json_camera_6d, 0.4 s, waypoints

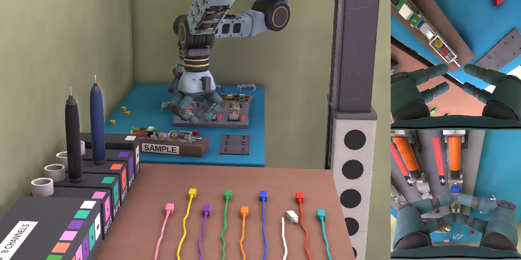R -13 -87 1898, 3 88 48, -99 -3 10, 6, tips 19 -11 108, 19 11 108, -19 6 107, -19 -6 107. L 3 -13 1557, 1 95 30, 82 -17 54, 22, tips 19 19 109, 19 -19 109, -19 -19 109, -19 19 109. Base. Camera 526, 0 -95 -30
{"right": {"position": [-0.013, -0.087, 1.898], "rotation": [-0.103, 0.475, -0.874, -0.994, -0.027, 0.103], "gripper": 0.006, "thumb": [0.019, -0.011, 0.108], "index": [0.019, 0.011, 0.108], "middle": [-0.019, 0.006, 0.107], "ring": [-0.019, -0.006, 0.107]}, "left": {"position": [0.003, -0.013, 1.557], "rotation": [-0.567, -0.242, 0.788, 0.824, -0.174, 0.539], "gripper": 0.022, "thumb": [0.019, 0.019, 0.109], "index": [0.019, -0.019, 0.109], "middle": [-0.019, -0.019, 0.109], "ring": [-0.019, 0.019, 0.109]}, "base": [0.000, 0.000, 0.000]}

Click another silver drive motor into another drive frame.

{"right": {"position": [-0.012, -0.085, 1.901], "rotation": [-0.106, 0.475, -0.874, -0.994, -0.034, 0.102], "gripper": 0.000, "thumb": [0.018, -0.008, 0.106], "index": [0.019, 0.006, 0.105], "middle": [-0.019, 0.004, 0.105], "ring": [-0.019, -0.004, 0.105]}, "left": {"position": [0.003, -0.013, 1.557], "rotation": [-0.567, -0.242, 0.788, 0.824, -0.174, 0.539], "gripper": 0.022, "thumb": [0.019, 0.020, 0.109], "index": [0.019, -0.019, 0.109], "middle": [-0.019, -0.019, 0.109], "ring": [-0.019, 0.018, 0.109]}, "base": [0.000, 0.000, 0.000]}
